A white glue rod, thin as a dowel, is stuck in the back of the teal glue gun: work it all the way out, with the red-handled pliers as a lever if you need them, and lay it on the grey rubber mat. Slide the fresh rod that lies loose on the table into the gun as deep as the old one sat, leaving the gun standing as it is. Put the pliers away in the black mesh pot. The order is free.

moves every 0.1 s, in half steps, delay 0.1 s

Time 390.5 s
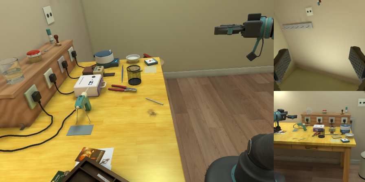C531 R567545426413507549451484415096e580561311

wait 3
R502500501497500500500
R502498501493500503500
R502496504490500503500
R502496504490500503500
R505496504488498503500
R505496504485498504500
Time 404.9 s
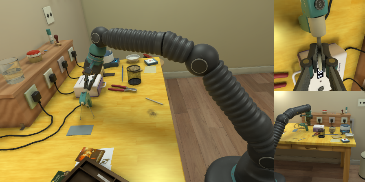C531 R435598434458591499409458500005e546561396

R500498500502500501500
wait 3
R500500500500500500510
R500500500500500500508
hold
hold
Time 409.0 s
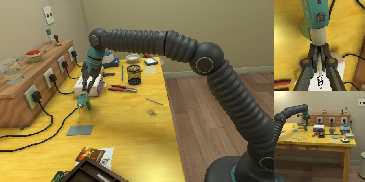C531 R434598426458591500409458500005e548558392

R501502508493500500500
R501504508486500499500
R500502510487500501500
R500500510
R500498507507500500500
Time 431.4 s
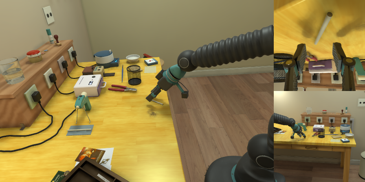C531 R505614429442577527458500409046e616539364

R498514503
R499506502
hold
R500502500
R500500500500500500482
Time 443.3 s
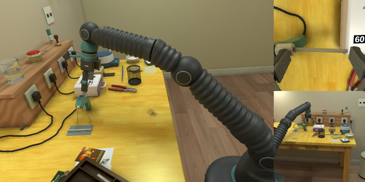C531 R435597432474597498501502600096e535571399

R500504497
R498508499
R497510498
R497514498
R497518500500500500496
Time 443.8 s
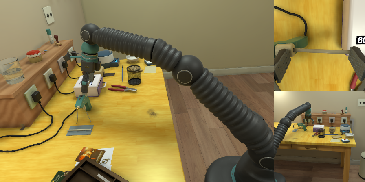C531 R435598431473596497501504600096e536570399

R497518500
hold
hold
hold
hold
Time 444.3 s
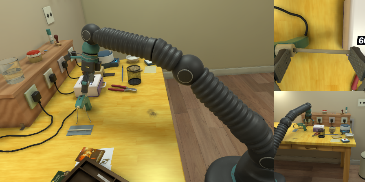C531 R435598431473596495501506600096e536570399

hold
R496516499504498498506
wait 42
R498516499506500499490
hold
R497514498
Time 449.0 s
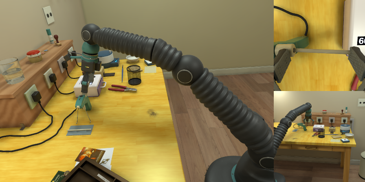C531 R435598431473596495501506600096e536570399

R495514496502498497500
hold
R497518498500498497493
R497518498498498499500
R497518498498498499500
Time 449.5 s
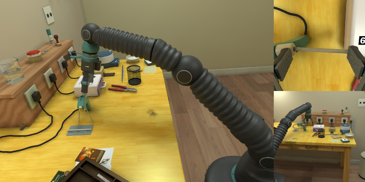C531 R435598430473596492500508600091e535571400

R497518498
R497518498501498498504
hold
R496516499
hold
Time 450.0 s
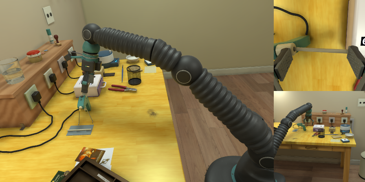C531 R435598430473596489500511599091e535572400

hold
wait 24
R498508499504500498510
R498500499504498498500
R497502500498492499500
R494506501496486499500
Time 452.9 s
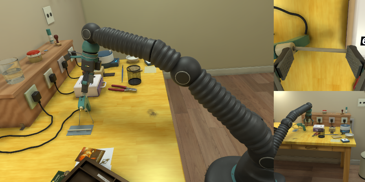C531 R435598430474596488497511599088e534573401

R496506502496490499500
R499502502
R499506502
R498510499
R498512499
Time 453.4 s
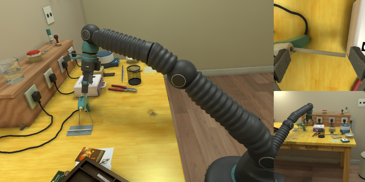C531 R434599430475596485493514599096e532576402

R497516500
R498516503
R498516503503500500497
hold
hold
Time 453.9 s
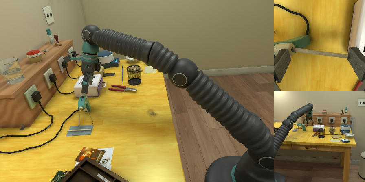C531 R434600430474595484493515599096e533575402

R496514505
hold
hold
R496514505506500499493
hold
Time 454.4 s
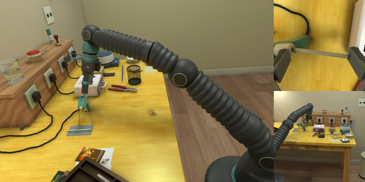C531 R434599430474595484493515599092e533575402

hold
hold
hold
R498518503504500498506
hold
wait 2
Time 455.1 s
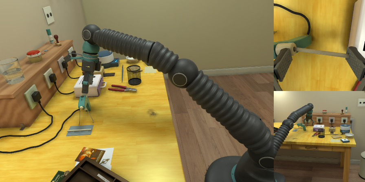C531 R434599430474595483493515599092e533575403

R495516504
hold
hold
R496518502506500499490
R496516502
R496516502504500498500
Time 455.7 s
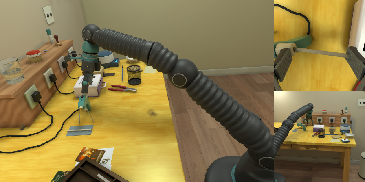C531 R434599430474595484493515599092e533575403

R497514500501500498500
R497514498
R496518495501498498489
R495518494501498498487
R495518496500498497500
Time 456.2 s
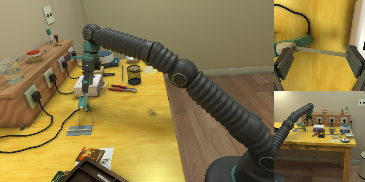C531 R435598430474595481492518598083e532576403

R495516496498498499494
R501500496
R500502497500498500493
R499500494498498499500
R499502494498500499496
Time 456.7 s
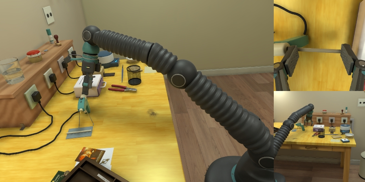C531 R434600429475594478491520598068e532577404

R499500494497500500500
R501500496
R500498497498498499500
R501498496
hold
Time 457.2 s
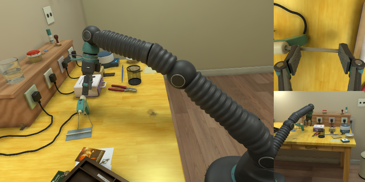C531 R434600428476594476490522597065e531578404

R501498498499500502500
hold
hold
R502494501502498501506
R504486505503494502475
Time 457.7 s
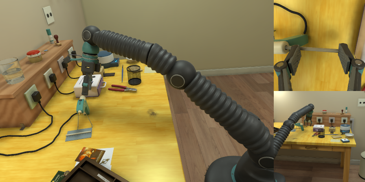C531 R434600427475594475490523597065e532577404

R507478507505488504500
R507478507508482506500
R506484502513476507500
R504490498516470509500
R502494494516468512500
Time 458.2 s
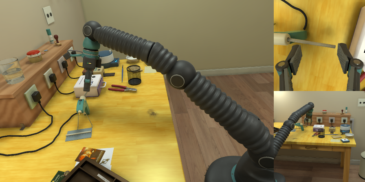C531 R436595429474594479474514596044e532576403

R502494494516468512500
R502496494516466512500
R502498494517466510500
R505496494517468510500
R504498495516468512500
